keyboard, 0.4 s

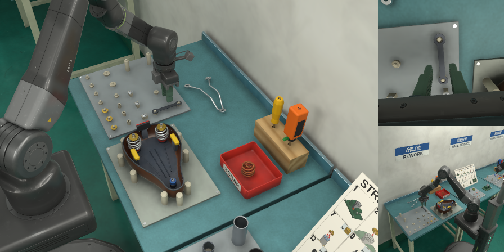R -90 938 1066, 0 100 -1, 45 -1 -89, 28. Base. Camera 1002, -1 72 70, 100 1 0

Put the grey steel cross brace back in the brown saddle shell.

> f8
